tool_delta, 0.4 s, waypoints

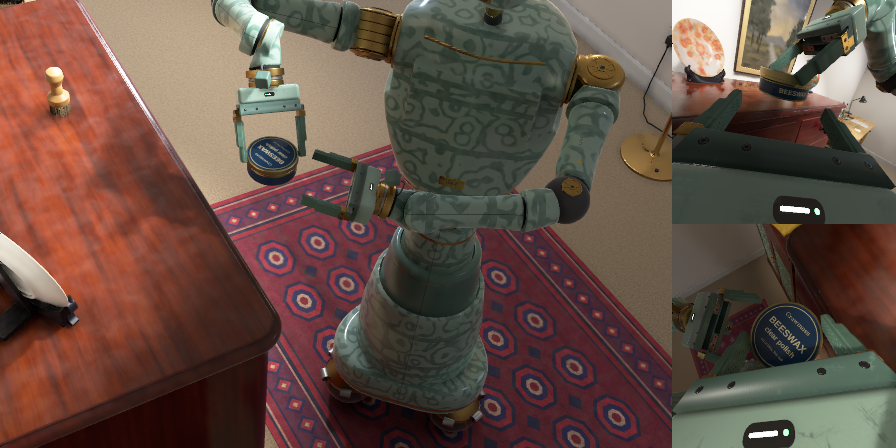R -26 1146 1216, 15 76 -63, -97 -1 -24, 98. L 52 1193 1205, -97 -20 16, 17 -1 99, 110. Camera 1280, 6 74 67, 100 -8 0

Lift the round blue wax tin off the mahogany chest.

R504492500501500500490 L496499503498503502500
